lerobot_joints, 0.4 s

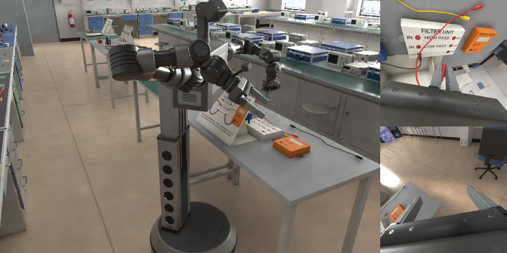R joints 42 115 -19 144 -47 -6 -40, 413 -449 458, 82 8 -57, 6 -100 -6, 110. L joints 77 87 -89 120 -59 27 -11, 340 385 190, -3 -63 -78, 68 -58 44, 11. Torso joints 815. Base. Camera 526 -1457 838, -32 85 -42, 94 35 -1
{"right_j1.pos": 42.1, "right_j2.pos": 115.1, "right_j3.pos": -18.9, "right_j4.pos": 143.8, "right_j5.pos": -47.3, "right_j6.pos": -6.0, "right_j7.pos": -40.5, "right_grip.pos": 100, "left_j1.pos": 76.5, "left_j2.pos": 86.8, "left_j3.pos": -88.7, "left_j4.pos": 119.6, "left_j5.pos": -59.4, "left_j6.pos": 27.0, "left_j7.pos": -11.4, "left_grip.pos": 10, "t1.pos": 814.7, "forward.pos": 0.0, "left.pos": 0.0, "turn_left.pos": 0.0}

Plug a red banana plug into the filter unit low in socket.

{"right_j1.pos": 41.5, "right_j2.pos": 115.0, "right_j3.pos": -18.4, "right_j4.pos": 143.7, "right_j5.pos": -47.3, "right_j6.pos": -6.1, "right_j7.pos": -40.3, "right_grip.pos": 100, "left_j1.pos": 69.8, "left_j2.pos": 88.3, "left_j3.pos": -92.3, "left_j4.pos": 123.7, "left_j5.pos": -56.8, "left_j6.pos": 22.7, "left_j7.pos": 9.8, "left_grip.pos": 0, "t1.pos": 814.7, "forward.pos": 0.0, "left.pos": 0.0, "turn_left.pos": 0.0}
